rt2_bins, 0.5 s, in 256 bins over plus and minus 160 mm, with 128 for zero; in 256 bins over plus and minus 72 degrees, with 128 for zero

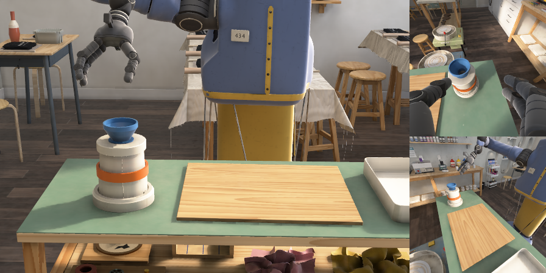R 733 -381 310, 72 -2 -69, -8 -100 -6, 111, tips 0 -68 177, 15 66 178, -15 66 178. Camera 2259 97 664, -94 -12 -32, -13 99 1

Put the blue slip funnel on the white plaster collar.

1 128 128 128 128 128 128 68 128 128 128 128 128 128 128 128 128
